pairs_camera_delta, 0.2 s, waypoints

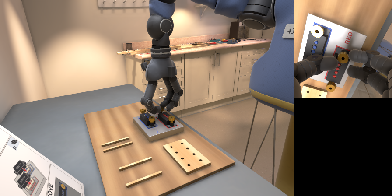R 51 41 619, 5 93 36, 76 -27 60, 16, tips 0 -20 158, 15 18 160, -15 18 160. Camera 319, -6 -93 -36

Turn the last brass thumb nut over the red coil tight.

position x=+2 y=-1 z=+3 rotation rx=-1.0 ry=-21.5 rz=-8.3 grip=-1 thumb thumb_x=+0 thumb_y=+0 thumb_z=+0 index index_x=+0 index_y=+0 index_z=+0 middle middle_x=+0 middle_y=-1 middle_z=+0
